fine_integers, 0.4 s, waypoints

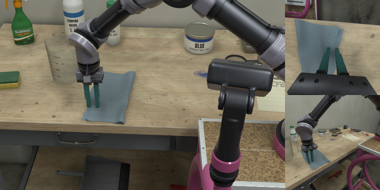R 485 523 914, 0 -2 -100, 1 100 -2, 17. Camera -622 314 1809, 79 3 -61, 5 -100 1
48488,52290,91405,234,31385,-319,1750

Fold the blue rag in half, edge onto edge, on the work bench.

48486,52268,92492,232,31403,-352,3023
